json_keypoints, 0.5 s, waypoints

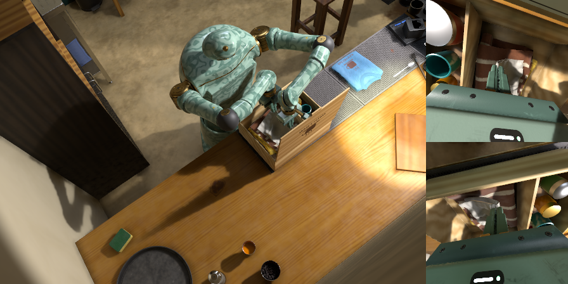R 370 82 127, 24 1 -97, -1 100 0, 2. L 487 82 125, 12 0 -99, 0 -100 0, 2. Base. Camera 1042 -528 1650, -43 16 -89, 60 78 -15
{"right": {"points": [340.7, 81.5, 243.3, 369.6, 71.0, 126.7, 369.5, 93.3, 126.8]}, "left": {"points": [471.8, 81.7, 244.5, 486.7, 70.8, 125.5, 486.7, 92.7, 125.5]}, "base": [0.0, 0.0, 0.000]}

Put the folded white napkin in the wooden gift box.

{"right": {"points": [340.9, 107.4, 211.1, 369.9, 95.9, 94.6, 369.8, 120.7, 94.8]}, "left": {"points": [472.4, 107.4, 212.1, 487.3, 97.6, 93.0, 487.3, 117.6, 93.0]}, "base": [0.0, -0.1, 0.000]}
